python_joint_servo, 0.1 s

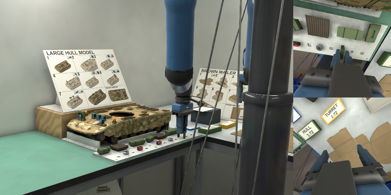R joints 51 -7 116 0 -110 -36, 273 -453 154, 0 0 -100, -26 -97 0, 94. L joints -48 11 74 0 -85 56, 359 -98 35, 0 0 -100, 14 -99 0, 16. Torso joints 815. Base. Camera -776 1048 444, 76 -63 -16, -63 -77 3
right.servo_j([0.887, -0.118, 2.026, -0.002, -1.912, -0.625])
right.gripper.move(0.094)
left.servo_j([-0.844, 0.194, 1.290, -0.001, -1.483, 0.981])
left.gripper.move(0.016)
torso.move(0.815)
base.move(0.000, 0.000, 0.000)

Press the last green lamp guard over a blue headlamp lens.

left.servo_j([-0.844, 0.193, 1.291, 0.000, -1.483, 0.983])
left.gripper.move(0.000)
